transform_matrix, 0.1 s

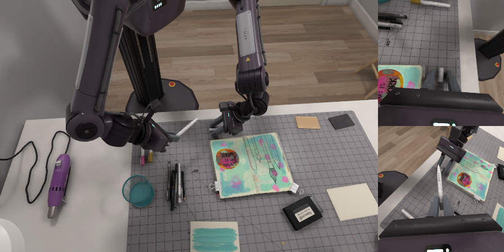R 446 -313 129, 26 58 -77, 96 -14 22, 10. L 502 -153 18, -40 -38 -83, -68 73 0, 29. Camera 656 -494 718, -30 36 -88, 76 65 1
right matrix: -0.019 0.964 0.265 0.446 0.802 -0.143 0.580 -0.313 0.597 0.223 -0.771 0.129; gripper: 0.010
left matrix: -0.611 -0.682 -0.402 0.502 -0.568 0.732 -0.377 -0.153 0.551 -0.002 -0.835 0.018; gripper: 0.029

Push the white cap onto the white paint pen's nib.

right matrix: -0.018 0.964 0.264 0.447 0.802 -0.144 0.580 -0.313 0.598 0.222 -0.770 0.128; gripper: 0.000
left matrix: -0.611 -0.682 -0.401 0.502 -0.568 0.731 -0.377 -0.153 0.550 -0.002 -0.835 0.016; gripper: 0.000
